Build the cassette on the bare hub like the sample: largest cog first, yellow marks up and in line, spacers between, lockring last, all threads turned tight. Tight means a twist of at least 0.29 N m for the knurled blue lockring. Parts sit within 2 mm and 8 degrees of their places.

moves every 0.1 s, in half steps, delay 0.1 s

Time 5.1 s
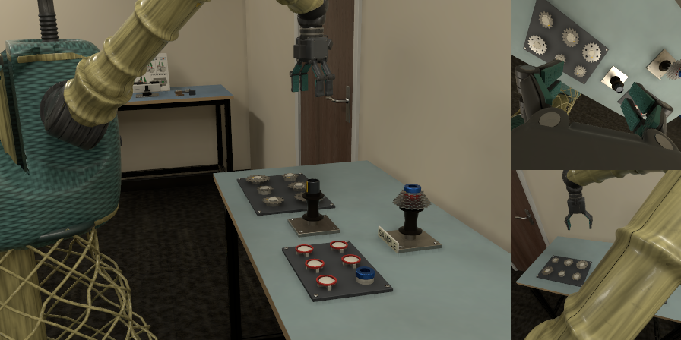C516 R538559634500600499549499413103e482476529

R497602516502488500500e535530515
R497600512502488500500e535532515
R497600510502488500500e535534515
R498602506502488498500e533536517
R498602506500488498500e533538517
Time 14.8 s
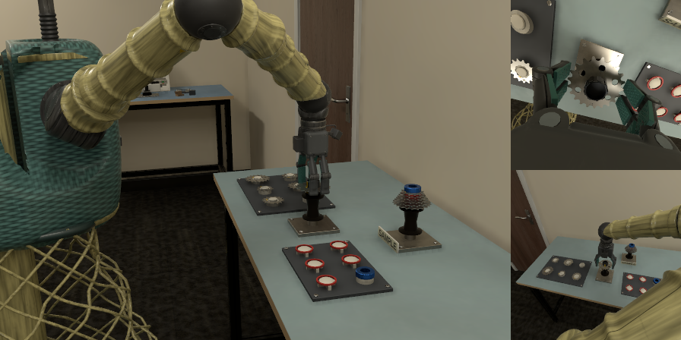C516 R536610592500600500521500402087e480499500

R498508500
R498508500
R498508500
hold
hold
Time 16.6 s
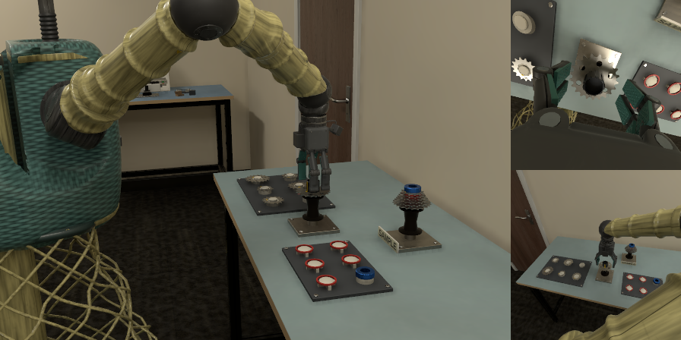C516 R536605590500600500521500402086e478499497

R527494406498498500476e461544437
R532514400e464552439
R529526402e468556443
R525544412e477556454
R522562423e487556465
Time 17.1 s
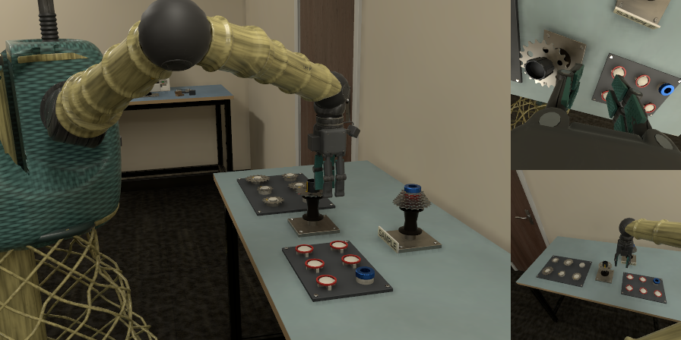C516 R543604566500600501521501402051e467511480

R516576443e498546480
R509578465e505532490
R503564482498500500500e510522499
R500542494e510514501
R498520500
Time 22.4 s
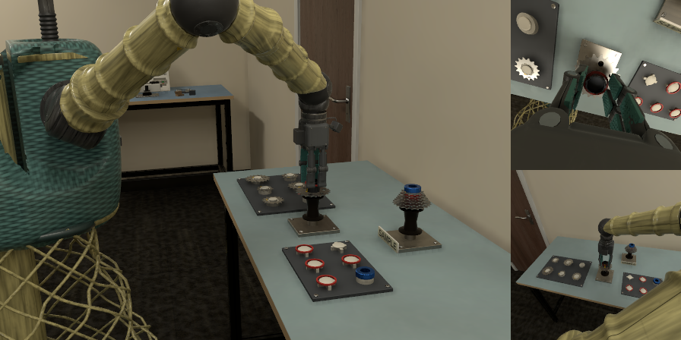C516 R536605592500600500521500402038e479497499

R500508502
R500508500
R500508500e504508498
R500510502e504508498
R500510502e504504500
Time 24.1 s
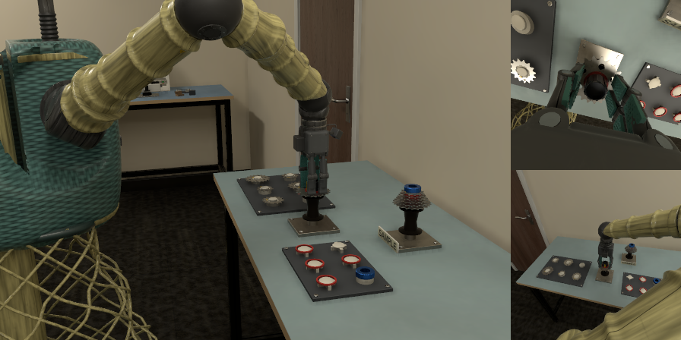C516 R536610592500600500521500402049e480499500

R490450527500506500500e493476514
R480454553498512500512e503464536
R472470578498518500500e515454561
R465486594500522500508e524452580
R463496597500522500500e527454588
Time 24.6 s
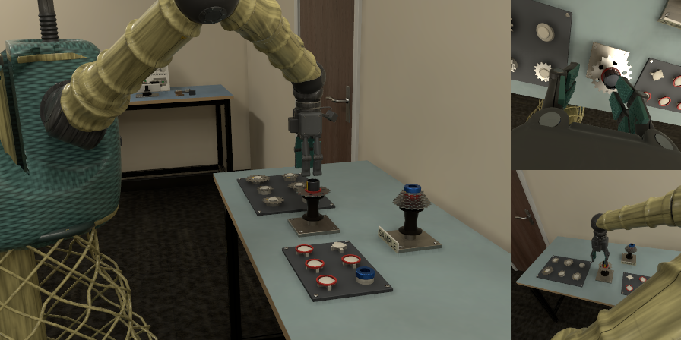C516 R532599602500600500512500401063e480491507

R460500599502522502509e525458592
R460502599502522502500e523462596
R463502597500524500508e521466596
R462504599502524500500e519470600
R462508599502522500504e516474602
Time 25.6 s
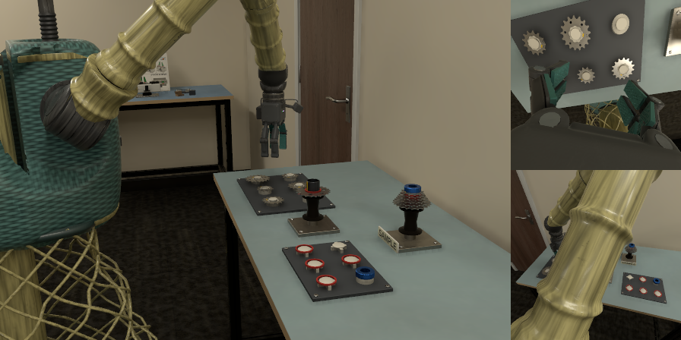C516 R512602656500600499470499405091e490472563

R465536594502524500500e502504610
R467546588502522500500e502510610
R470556578502522500500e500516608
R477566562502522500500e503522598
R485570545502522500500e504528585
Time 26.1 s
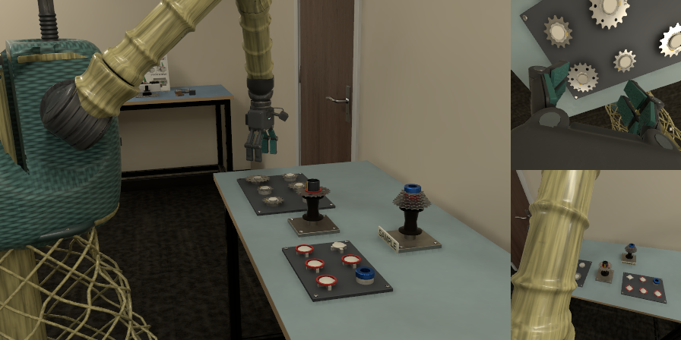C516 R503614680500600499450500414091e491473594

R492558523502520500500e502522558
R497540508502514500500e501516536
R500520500500508500500e501506516
Re500502504
hold
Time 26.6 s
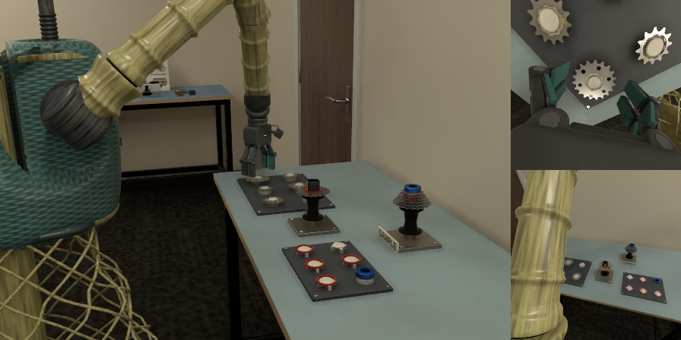C516 R501627687500600500437499422091e491478609

hold
hold
hold
R498512504500500500496
R495524508
R496526506
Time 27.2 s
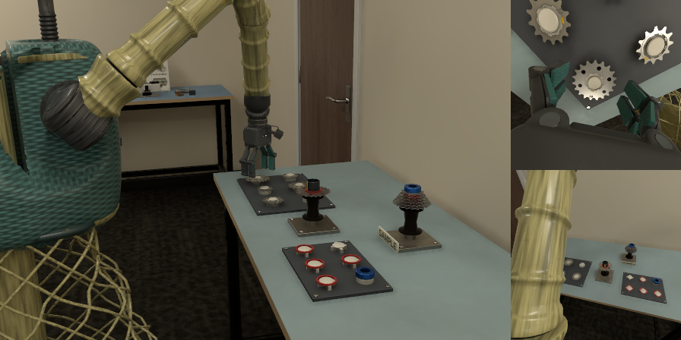C516 R501628687500600500437500422091e491479610

R498522502
R500512500
R500504500
hold
R498500500500500500482
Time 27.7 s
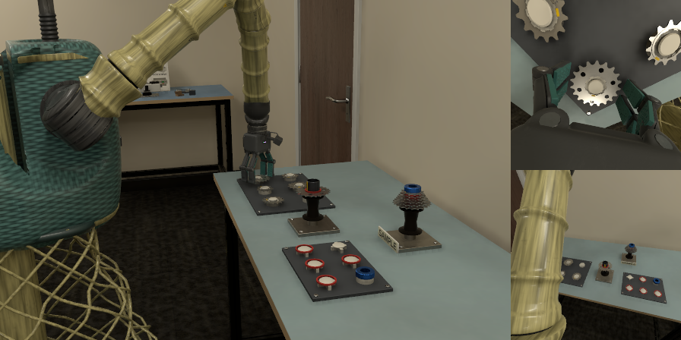C516 R501633688500600500437500422087e492481613

hold
hold
hold
hold
hold
R500478500500496500500e501492480
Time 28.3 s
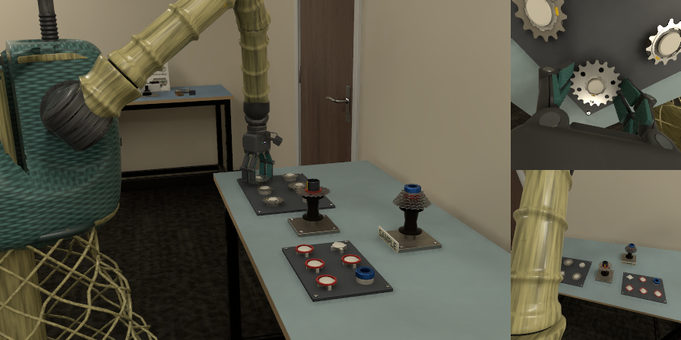C516 R500633688500600500437500422079e492481613

R502452496502490498500e499480460
R508430479502484498500e497470434
R513420459500480500500e499468412
R525422440500478502500e500472392
R532434422500478502500e503482384
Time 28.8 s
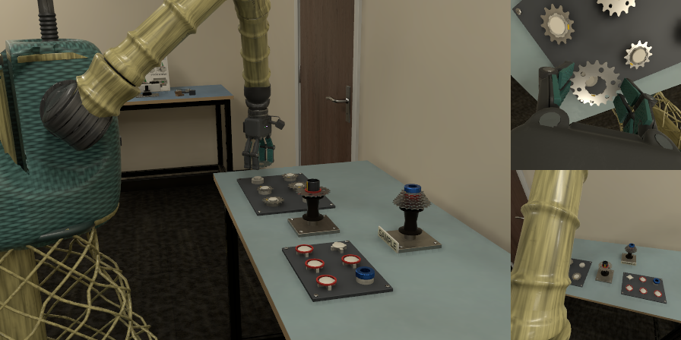C516 R503617681501600501448501415079e491475600

R533450410498476500500e503490380
R535460404498476500500e501498380
R538470401498478500500e499504382
R540476399498478500500e499510382
R538482397500476500500e495514385
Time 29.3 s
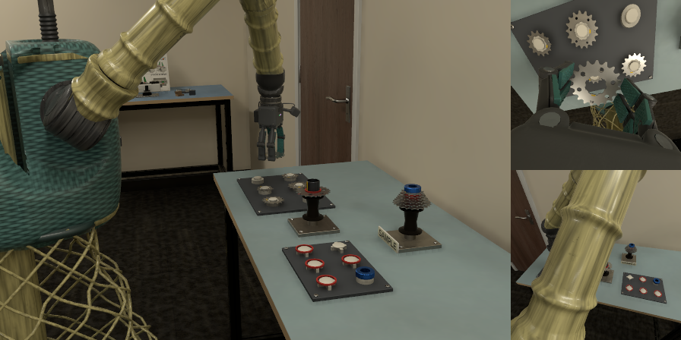C516 R512605656500600501468501405079e491473567

R538488397500476500500e490520387
R538490397498476500500e488526389
R540492397498478500500e484530393
R542494397498478498500e480534394
R540498395498476498500e478538398
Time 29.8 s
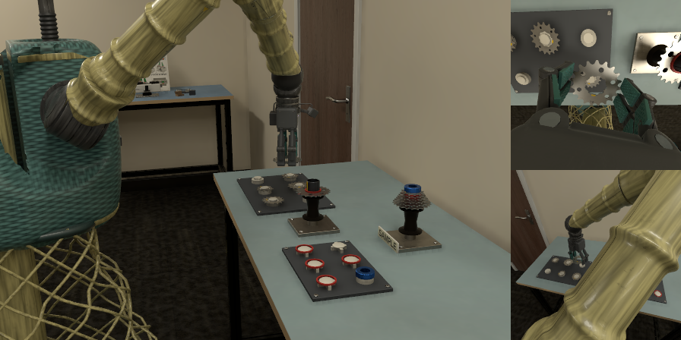C516 R523601628500600501490501401079e488479534

R540500395498476500500e475540402
R540500397498478500500e473542406
R537504403498478500500e472544414
R533508412498478498500e475542428
R525512436498480498500e484534451
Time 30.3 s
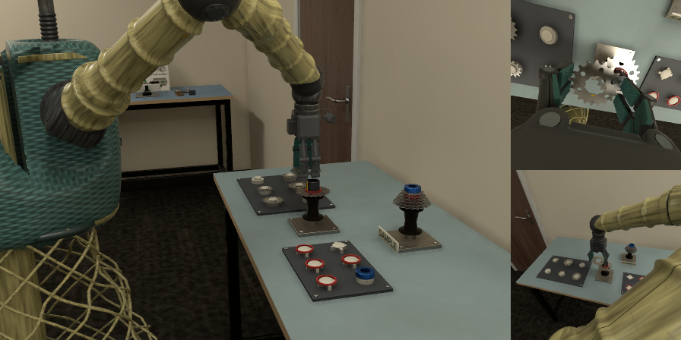C516 R533602600500600501512501401079e481491507

R515512459498484500500e492522471
R507508482e499510490
R502502496e500502498
Re500500502
hold
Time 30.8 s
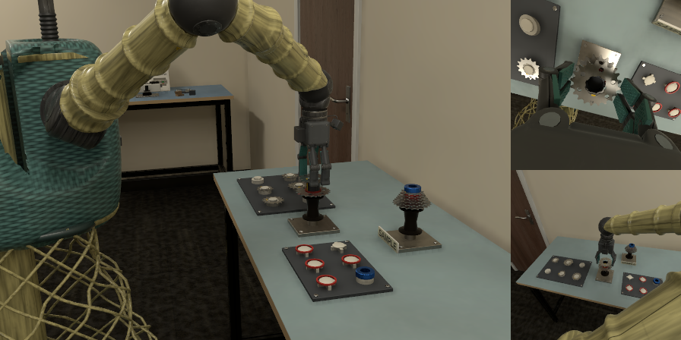C516 R536604592500600500521500402079e478497499

hold
hold
R498502502
R498506502
R500506502
R502504500
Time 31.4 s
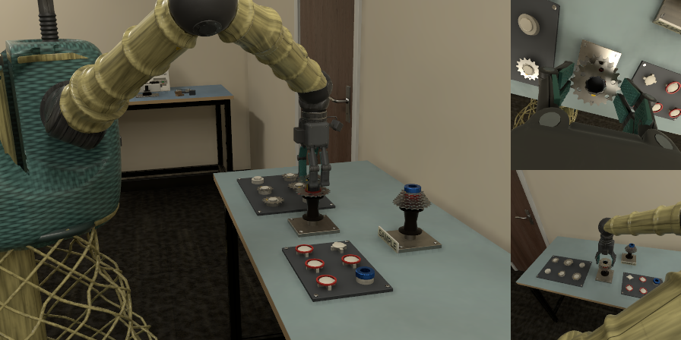C516 R536605592500600500521500402079e478497499

hold
R498502502
hold
R496502502
R496502500
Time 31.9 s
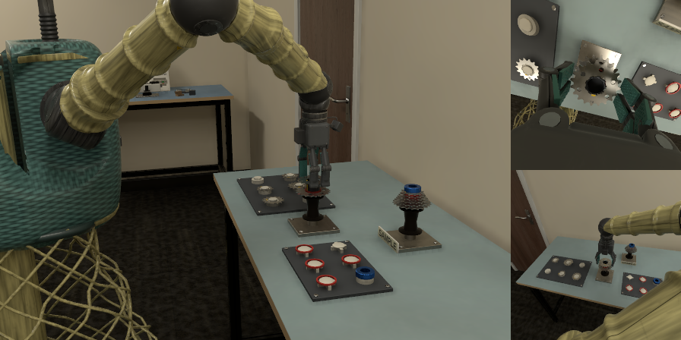C516 R536605592500600500521500402079e479497500

R498504498
hold
hold
R500502500
R500506502
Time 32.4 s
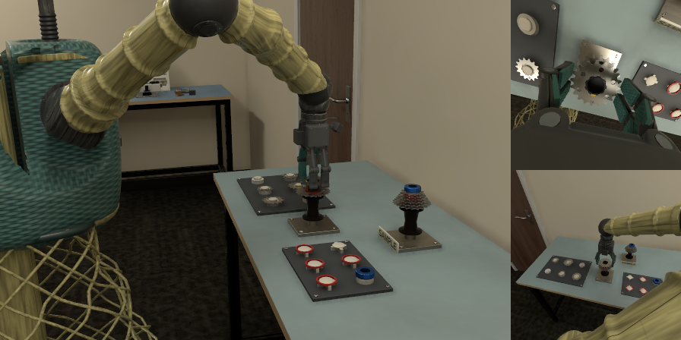C516 R536605592500600501520501402079e478497499

R500510500
R500510500
R500508500
R500508500
R500510500
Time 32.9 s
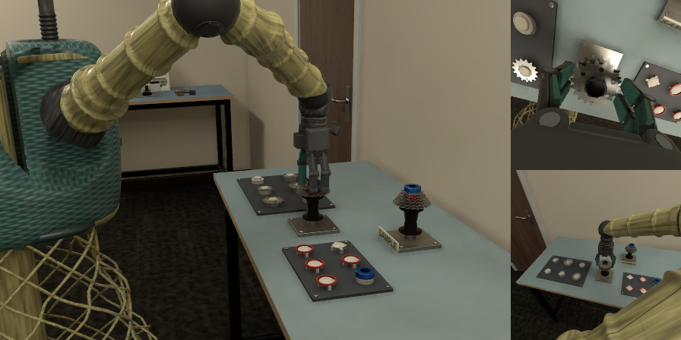C516 R536608592500600501520501402079e479497500

R500510500
R500508500
R500508500e504506500
R500508500e504506498
Re502504500
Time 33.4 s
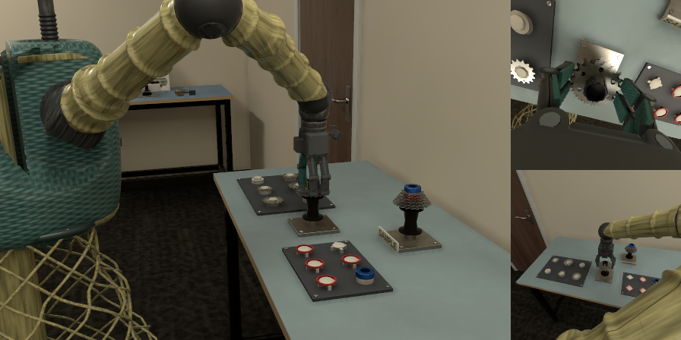C516 R536611592500600500521500402079e480498500

hold
hold
hold
R500500500500500500510
hold
hold
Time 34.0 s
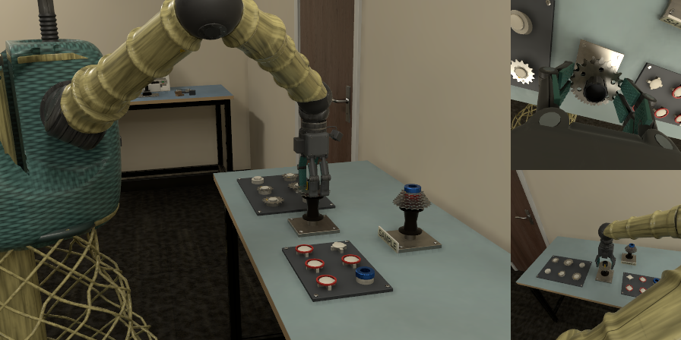C516 R536611592500600500521500402080e481498501

hold
hold
hold
R500478502
R498458496500500500489
R492452469e465502459
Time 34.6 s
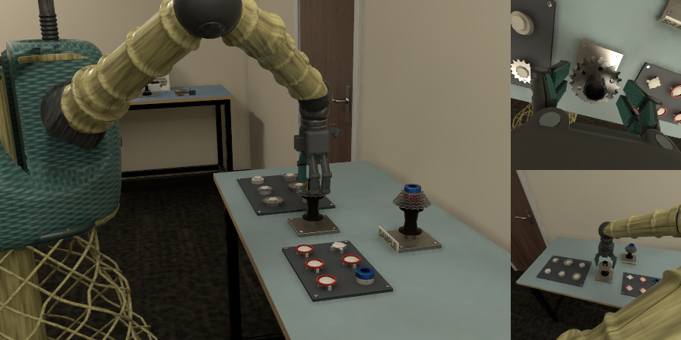C516 R536608592500600500521500402088e480498500

R484458441500500500481e449522430
R482476418e440538417
R481496410498498500484e440550417
R483506431e453546436
R489506457498500500500e471532462
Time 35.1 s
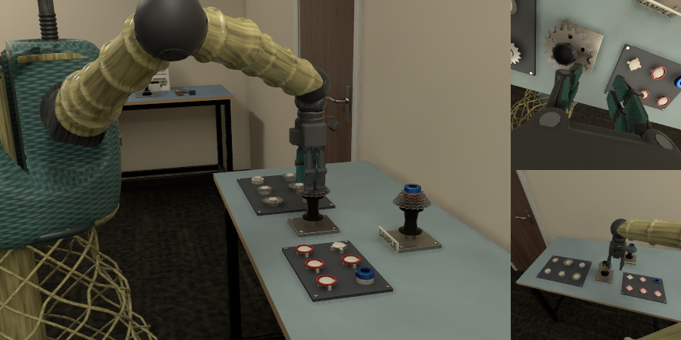C516 R532601573500600501521501402051e466505482

R494508473e485552463
R494508475e492598451
R494508475e494632447
R494508473e493648453
R494508473e491638465
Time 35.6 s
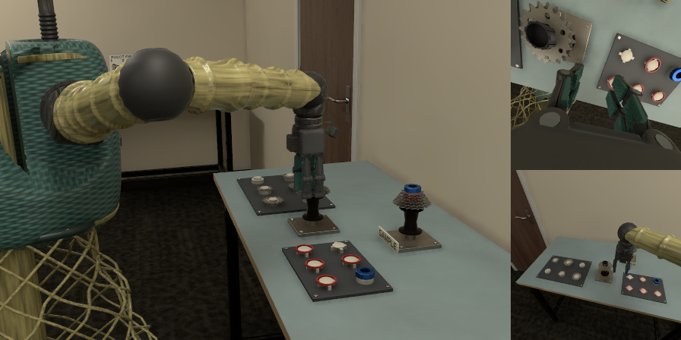C516 R530603565500600501521501402051e461528469

R494508473e486614475
R490516471
R489526465e475632484
R489534459e467628487
R491540455e465598491
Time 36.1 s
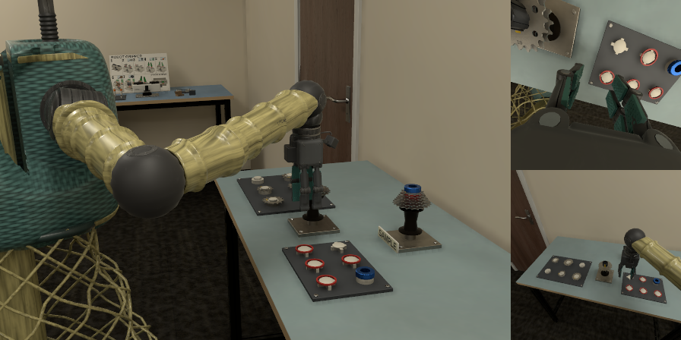C516 R528608557500600501521501402051e456565462

R493550461e465564491
R492562471
R493558483
R497548492e482506493
R498530498e491484491
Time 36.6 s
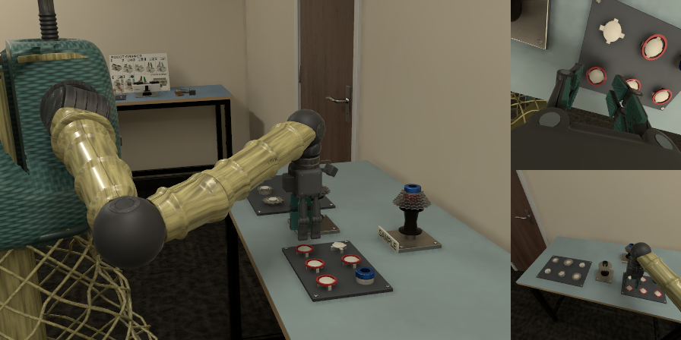C516 R526623548500600501521501402051e447585460

R498512500
hold
hold
hold
hold
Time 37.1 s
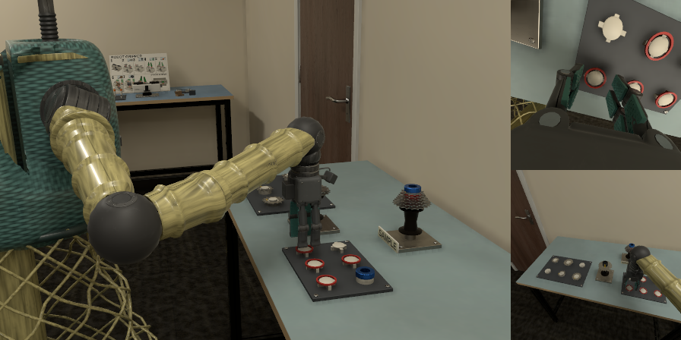C516 R526626548500600500521500402051e446583459

hold
R500510502500500498496e498490498
R500524500e496482496
R500526498e496486496
R500520500e498494498
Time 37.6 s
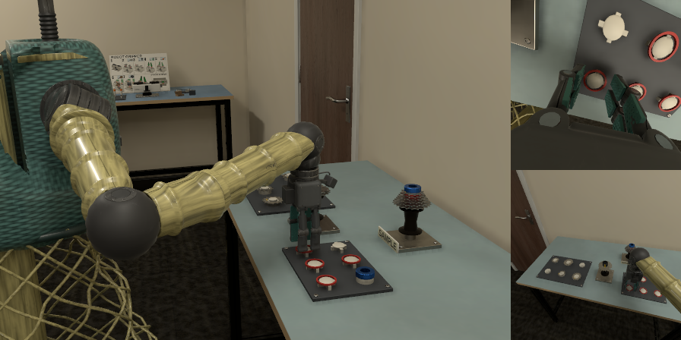C516 R526629548500600500521500402047e445581459

R500510502
hold
hold
R498498500500500500481
hold
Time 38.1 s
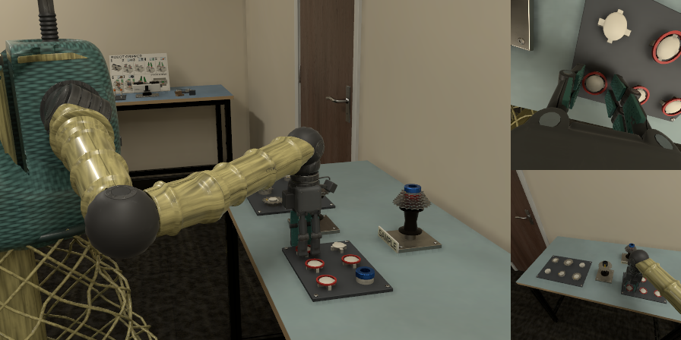C516 R526631548501600500521500402047e445580458

hold
R500500502
hold
hold
R500478500
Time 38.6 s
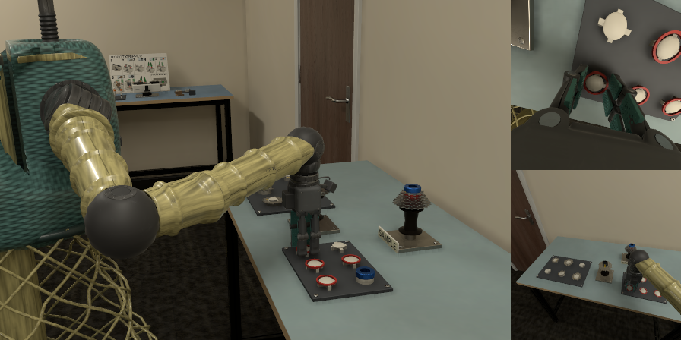C516 R526631548501600500521500402038e445580458

R500454502
R501430512
R504412522e533440509
R509410543
R511416561
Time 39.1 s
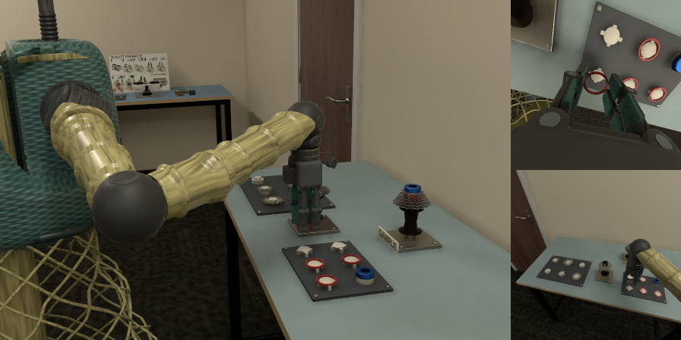C516 R527614551501600500521500402038e448574459

R516430579
R519448592
R518466602
R518480604
R521490600502500500500
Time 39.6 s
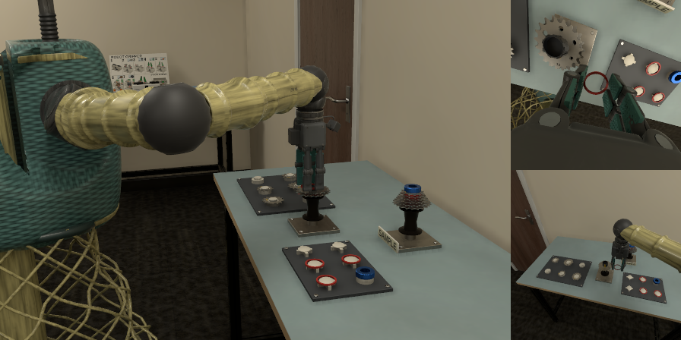C516 R532600574501600499521499402038e467541470

R519500590
R513510565
R507514539
R503510516
hold
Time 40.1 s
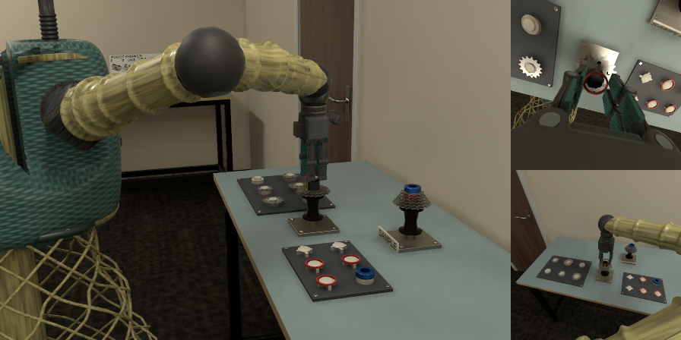C516 R536601592500600500521500402038e481522487

hold
hold
hold
R500502500
R500506500
R500510500
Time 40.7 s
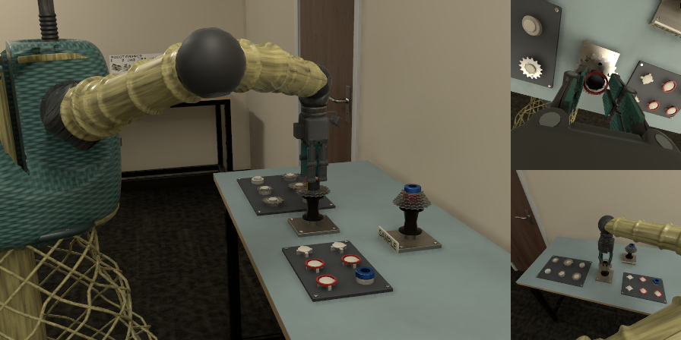C516 R536602592500600500521500402038e481522487

R498508502
R498506502
R498508500
R498512500
R500514500
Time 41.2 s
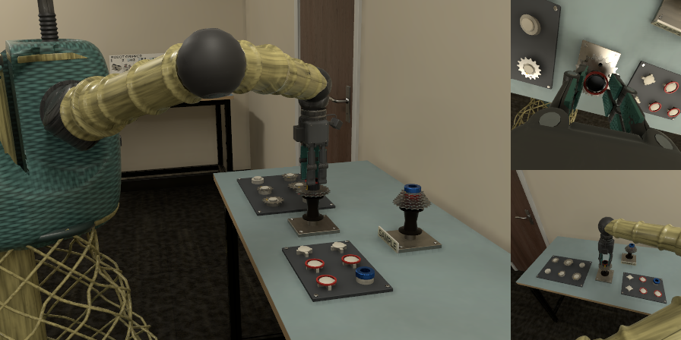C516 R536604592500600500521500402038e481522487

R500510500
R500508500
R500508500
R500510500
R500510500
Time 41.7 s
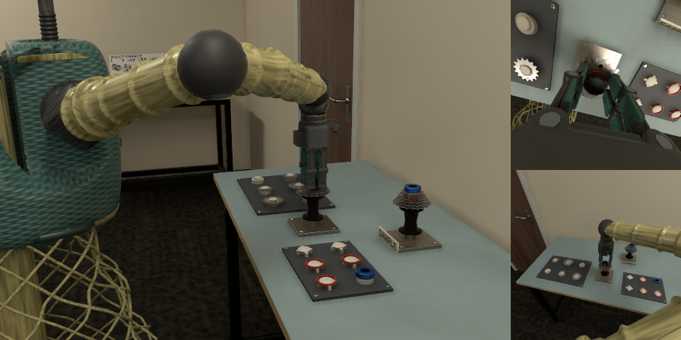C516 R536607592500600500521500402038e482523487

R500508500
R500506500
hold
hold
R500500500500502500511
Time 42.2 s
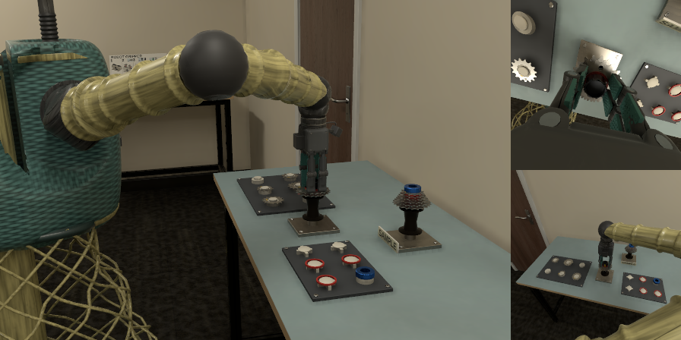C516 R536608592500600500521500402038e482523488

hold
hold
hold
hold
hold
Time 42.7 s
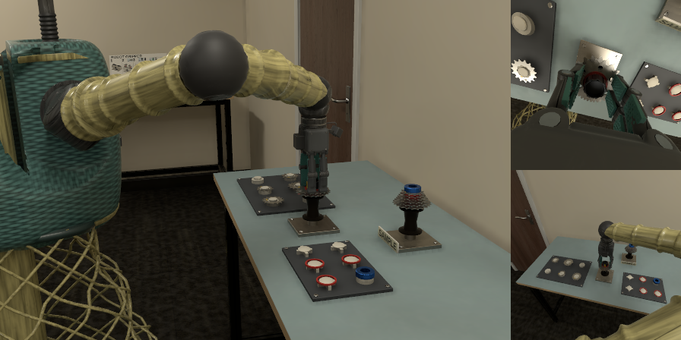C516 R536608592500600500520500402049e482523488

R500478502
R500458506500496500507
R497454534500486500500
R495462566498474500515
R495480588498466500500e545456574
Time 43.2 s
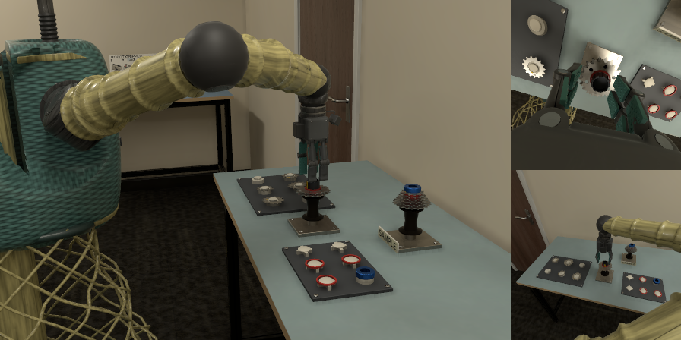C516 R536601597500600500527500404060e483519489

R495492598500462500508e548464580
R495500598502462500500e550468588
R495502598502462500509e546472586
R495508600500462500500e545480590
R494512602502464500503e543486591
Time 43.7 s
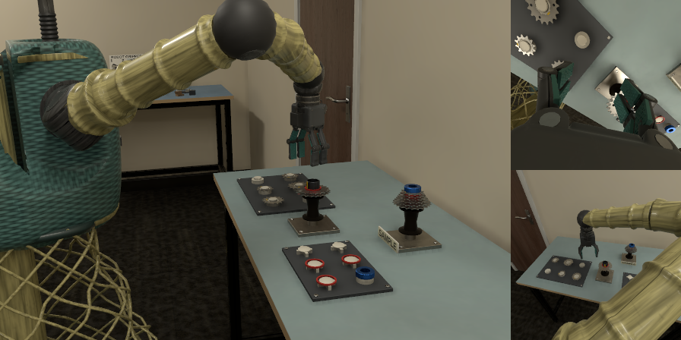C516 R535599623500600499559500419081e495509512

R495516600502464500500e541492589
R495520596502462500500e540498587
R495528594502462500500e538506587
R497538590502464498500e536514587
R496552584502462498500e534522583
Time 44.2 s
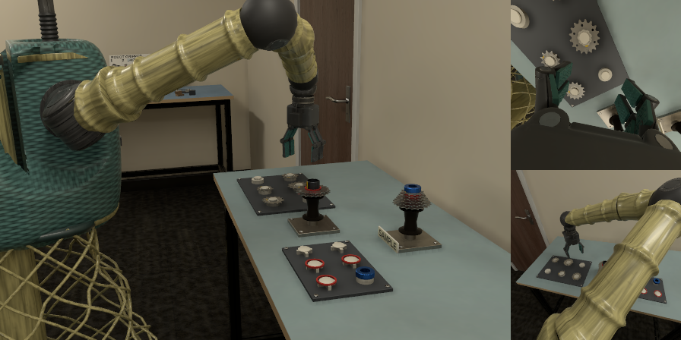C516 R534605650500600499583500445083e507506537

R496562574502462500500e533532575
R498570554502464500500e530542558
R499572534502464498500e523542540
R499558516502470498500e516534521
R500542506502476500500
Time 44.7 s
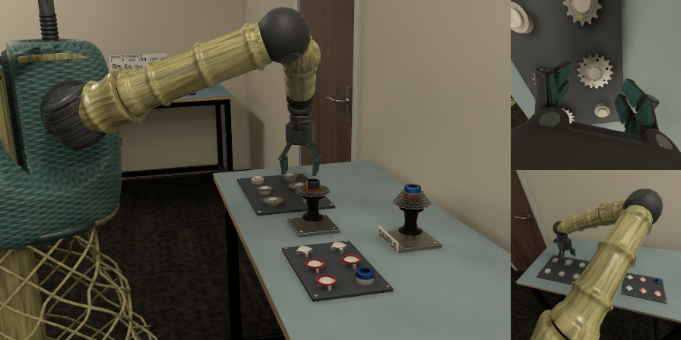C516 R533623665500600499597500477083e515515556

R500520502502486500500
hold
hold
hold
R500500500
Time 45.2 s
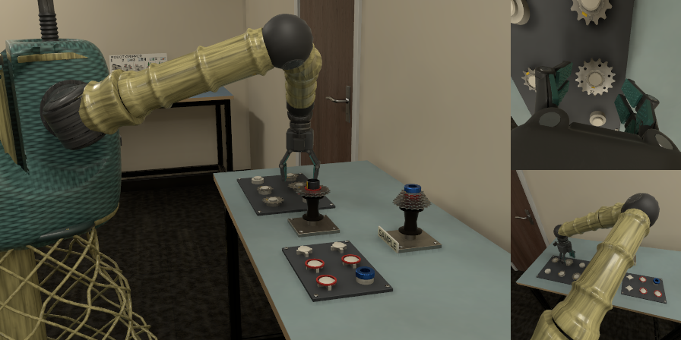C516 R533627666500600500599500485083e517518557

hold
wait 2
R500512502500500500496
R500524504
R498528502
R498522500
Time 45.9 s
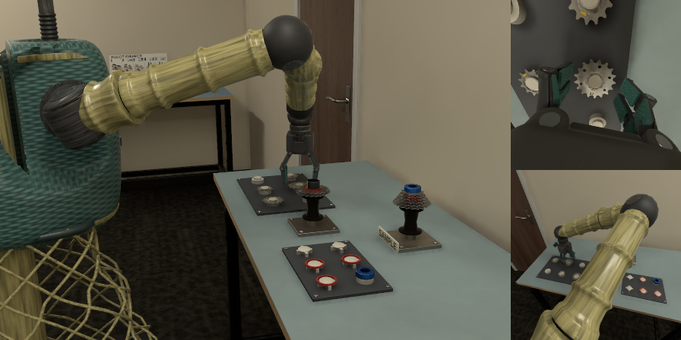C516 R533629666500600500599500485079e517519558

R498512500
hold
hold
R500500502500500498481
hold
